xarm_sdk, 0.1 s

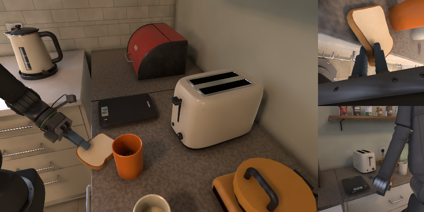R 260 85 18, 66 -47 -58, 31 -54 78, 15. Camera 368 -362 471, 23 77 -59, 96 -28 1
arm.set_servo_cartesian([260.1, 85.3, 17.6, 126.6, -12.3, 45.8])
arm.set_gripper_position(116)

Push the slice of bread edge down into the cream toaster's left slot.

arm.set_servo_cartesian([259.4, 87.1, 22.9, 128.2, -12.4, 44.9])
arm.set_gripper_position(78)
